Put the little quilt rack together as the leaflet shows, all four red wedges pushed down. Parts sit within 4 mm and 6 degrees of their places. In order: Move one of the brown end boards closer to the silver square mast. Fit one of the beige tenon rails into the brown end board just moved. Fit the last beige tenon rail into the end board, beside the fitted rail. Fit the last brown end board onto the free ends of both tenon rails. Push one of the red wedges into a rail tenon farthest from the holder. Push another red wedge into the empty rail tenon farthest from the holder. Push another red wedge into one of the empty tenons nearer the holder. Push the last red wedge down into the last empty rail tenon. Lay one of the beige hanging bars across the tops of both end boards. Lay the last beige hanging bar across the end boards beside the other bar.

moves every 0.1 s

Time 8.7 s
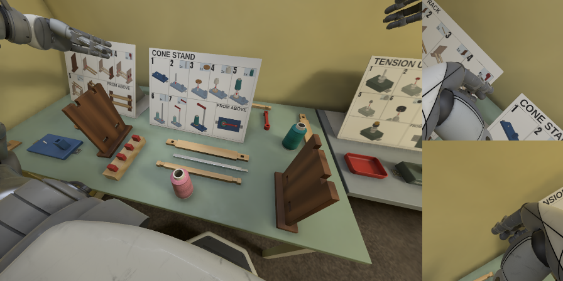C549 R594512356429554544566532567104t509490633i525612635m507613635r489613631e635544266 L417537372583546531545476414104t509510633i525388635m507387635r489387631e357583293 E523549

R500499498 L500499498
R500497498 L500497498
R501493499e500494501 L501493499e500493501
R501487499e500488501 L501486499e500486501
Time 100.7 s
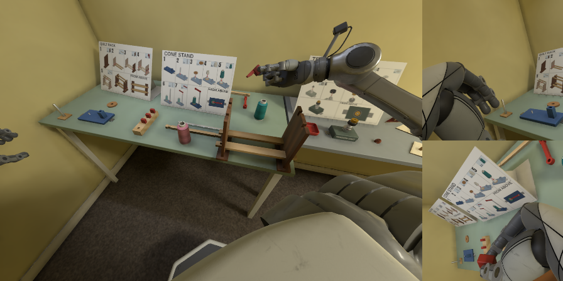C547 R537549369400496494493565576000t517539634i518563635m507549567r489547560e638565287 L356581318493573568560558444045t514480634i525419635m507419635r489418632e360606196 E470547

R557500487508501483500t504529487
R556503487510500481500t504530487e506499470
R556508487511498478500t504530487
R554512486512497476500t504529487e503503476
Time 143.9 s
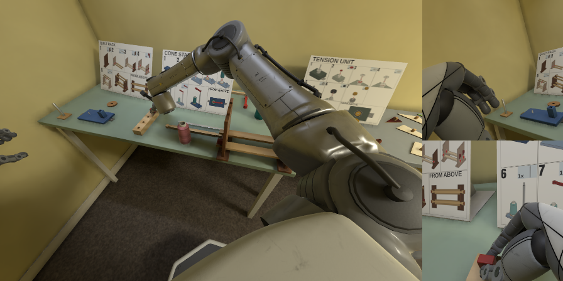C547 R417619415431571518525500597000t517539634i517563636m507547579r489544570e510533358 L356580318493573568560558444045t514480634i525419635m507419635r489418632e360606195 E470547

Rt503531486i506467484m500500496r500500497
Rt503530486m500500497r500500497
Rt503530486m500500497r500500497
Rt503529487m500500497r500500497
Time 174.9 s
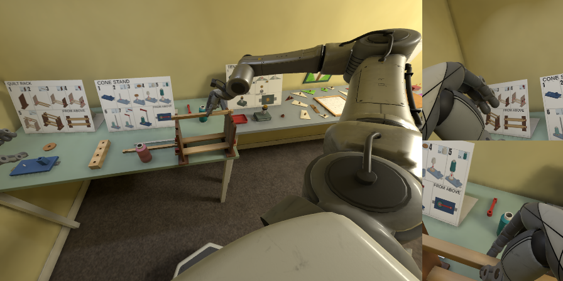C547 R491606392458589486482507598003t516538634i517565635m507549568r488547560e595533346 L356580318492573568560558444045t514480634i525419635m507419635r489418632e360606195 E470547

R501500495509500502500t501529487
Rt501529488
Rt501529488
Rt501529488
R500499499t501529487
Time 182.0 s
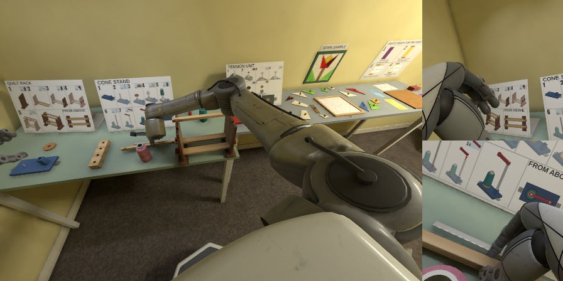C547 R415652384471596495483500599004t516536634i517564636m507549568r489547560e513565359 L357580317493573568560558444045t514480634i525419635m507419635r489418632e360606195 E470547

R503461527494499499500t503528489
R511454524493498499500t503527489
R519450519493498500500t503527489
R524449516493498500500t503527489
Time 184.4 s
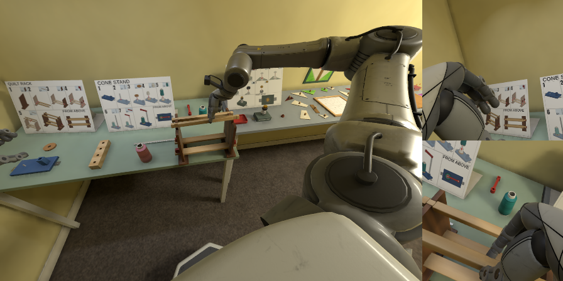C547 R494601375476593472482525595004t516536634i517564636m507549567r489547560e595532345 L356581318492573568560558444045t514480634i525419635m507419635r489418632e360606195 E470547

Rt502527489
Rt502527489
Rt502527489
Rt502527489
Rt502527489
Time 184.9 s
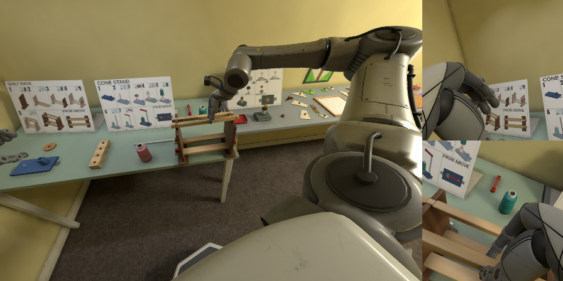C547 R494601375476593471482525595004t516536634i517564636m507549567r489547560e595532346 L356581318492573568560558444045t514480634i525419635m507419635r489418632e360606195 E470547

R499500499t502527489
Rt502527489
Rt502527489
Rt502527489
Rt502527489
Rt502527489
R500501499501500501500t502527489
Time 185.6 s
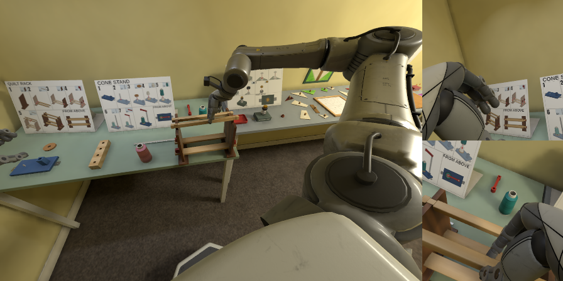C547 R493602375476593472482525595004t516536634i517564636m507549567r489547560e595532346 L356580318492573568560558444045t514480634i525419635m507419635r489418632e360606195 E470547

R500503499t502527489
R501505499500500501500t502527489
R501505499t502527489
R501504499500500501500t502527489
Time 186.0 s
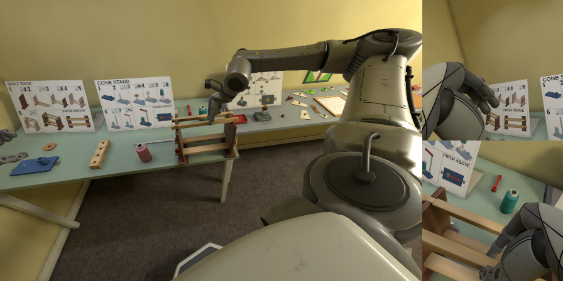C547 R493604375474592472482524595004t516536634i517564636m507549567r489547560e595533346 L356580318492573568560558444045t514480634i525419635m507419635r489418632e360606195 E470547

R500502499t502527489
R500501500t502527489
R500500501t502527489
R500500501t502527489
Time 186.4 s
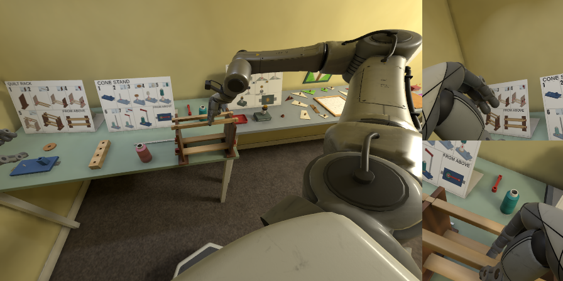C547 R493605375474592472482524595004t516536634i517564635m507549567r489547560e595533346 L356580318492573568560558444045t514480634i525419635m507419635r489418632e360606195 E470547

R500500501502501500500t502527489
R501501499506501501500t502527489
R501502496511500502500t502527489
R502503494515500503500t502528489
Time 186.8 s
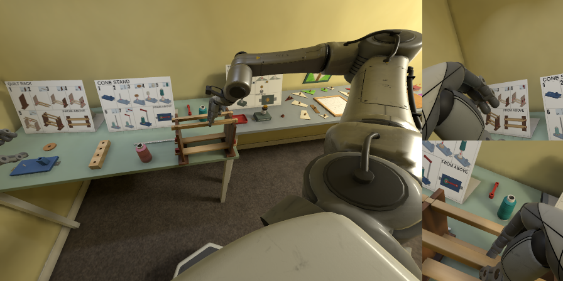C547 R493606375472594482482513598004t516536634i517564635m507549567r489547560e596533345 L356581318492573568560558444045t514480634i525419635m507419635r489418632e360606195 E470547

R501502493515500503500t502528489
R500500495509500502500t502528489
Rt502527489
Rt502527489
Rt502527489
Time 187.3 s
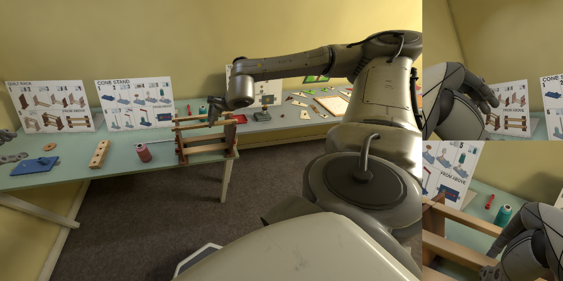C547 R493606374470595493482502598004t516536634i517564636m507549567r489547560e597533344 L356581318492573568560558444045t514480634i525419635m507419635r489418632e360606195 E470547

R501499499t502527489
R501501499t502527489
R501504499t501518494i503482493
R500506500t500504499i501496499
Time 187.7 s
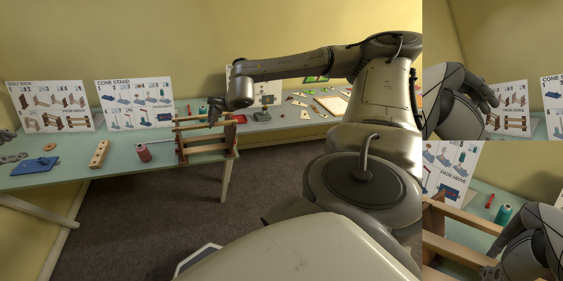C547 R493608374470595492482502598004t516536634i517564636m507549567r489547560e597534345 L356580318492573568560558444045t514480634i525419635m507419635r489418632e360606195 E470547

R500505500t500499500i500501500
hold
Ri500501500
Rt500500499i500501500
Rt499497500i499503500
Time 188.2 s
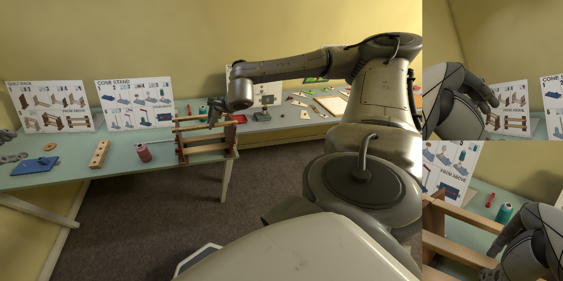C547 R493609374470595492482502598008t516533634i517567636m507549567r489547560e597534345 L356581318492573568560558444045t514480634i525419635m507419635r489418632e360606195 E470547

Rt499493499i499508499m500499505r500498504
Rt499494500i499506500r500497507
Rt500497500m500499508r500497507
Rm500500505r500499506
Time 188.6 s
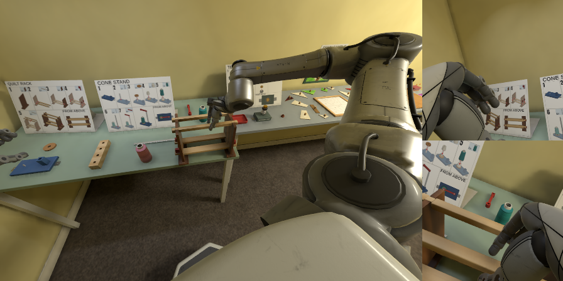C547 R493609374470595492482502598017t515528634i516574636m507547574r489544567e597534345 L356580318492573568560558444045t514480634i525419635m507419635r489418632e360606195 E470547

R500496499m500501504r500500504
R500486499t500501500m500500502r500500503
R501477496t500498500i501501499m500500502
R502476487t499495500i500505499m499500502
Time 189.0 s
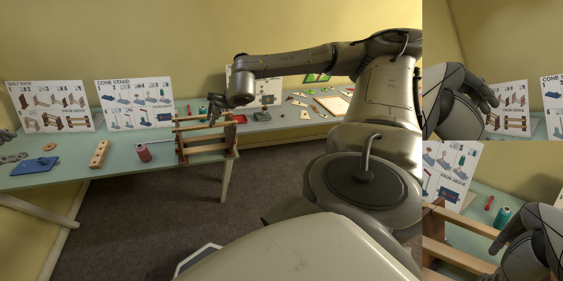C547 R493604374470595492482502598016t515528634i516574636m507547577r489544571e598532344 L356581318492573568560558444045t514480634i525419635m507419635r489418632e360606195 E470547

R501478476500499499500t499491500i500509500m499500502
R500477465t498490500i499511500m500500502
R499476460499499499500t498490500i500510500e498485496
R500479459498500498500m500500501e497488499
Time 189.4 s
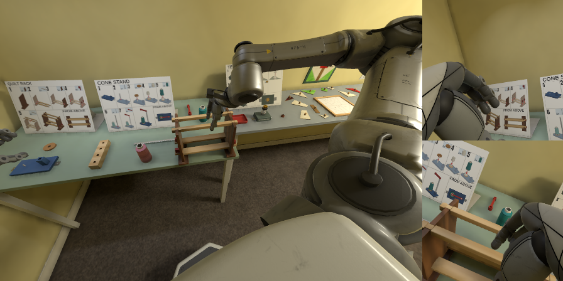C547 R494593359471595492481502598035t513515634i516587635m507547580r489544571e599527341 L356580318492573568560558444045t514480634i525419635m507419635r489418632e360606195 E470547

R501483463e497491500
R502488470
R501491479
R501495489
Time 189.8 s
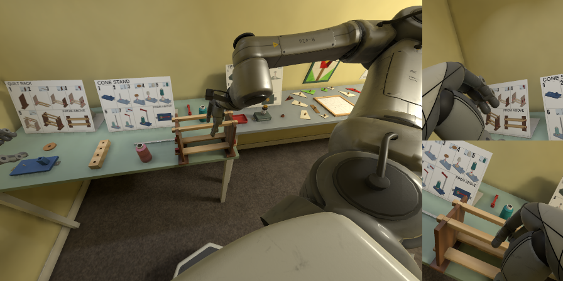C547 R494589349472596491482503598038t512513634i516588635m507547580r489544571e598524341 L356580318492573568560558444045t514480634i525419635m507419635r489418632e360606196 E470547

hold
R501499499
hold
hold
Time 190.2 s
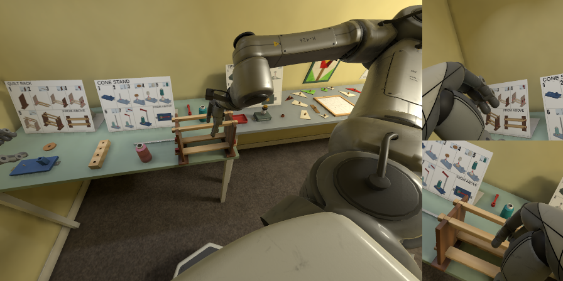C547 R494588348472596491482504598038t512513634i516588635m507547580r489544571e598524341 L356580318492573568560558444045t514480634i525419635m507419635r489418632e360606195 E470547

hold
hold
hold
hold
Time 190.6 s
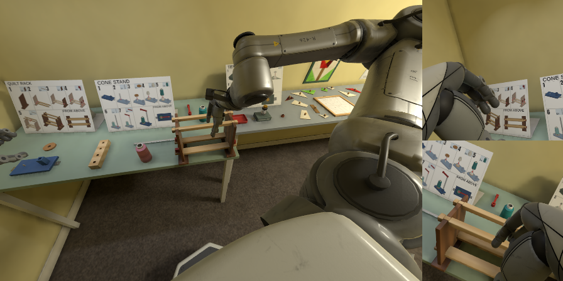C547 R494588348472596491481504598038t512513634i516588635m507547580r489544571e598524341 L356580318492573568560558444045t514480634i525419635m507419635r489418632e360606195 E470547

hold
hold
hold
hold
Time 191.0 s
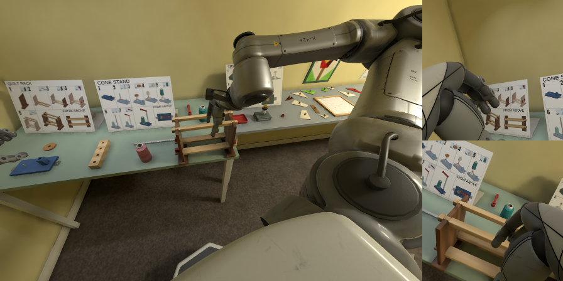C547 R494588348472596491481504598038t512513634i516588635m507547580r489544571e598524341 L356580318492573568560558444045t514480634i525419635m507419635r489418632e360606195 E470547

done
